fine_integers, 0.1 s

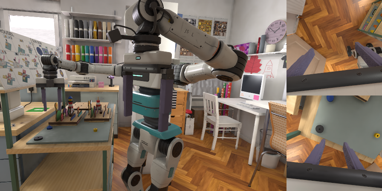R 543 -232 184, 0 0 -100, -96 29 0, 56. L 456 419 288, 0 0 -100, 0 -100 0, 128. Base. Camera 717 717 416, -65 -74 -17, -76 65 4
54349,-23154,18416,18680,-25258,32,5586,45570,41895,28848,31410,12,2,12800,0,0,0

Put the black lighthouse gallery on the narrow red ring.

54429,-23190,18320,18692,-25252,29,5586,45552,41948,28836,31413,9,-3,12800,0,0,0
